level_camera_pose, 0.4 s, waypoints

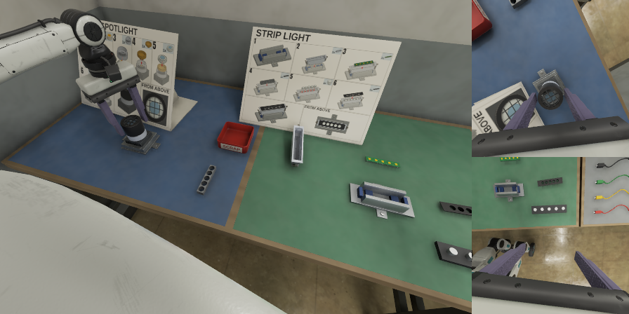R 503 240 -25, 0 100 0, 88 0 -47, 128. L -316 414 478, 0 100 0, -63 0 -77, 71. Base. Head 28 50. Camera 495, 0 77 64, 100 0 0
R626560244500600500588500453128 L421603370500600500437500423071 B500500500 E500500

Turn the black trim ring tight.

L421603369500600500494500400071
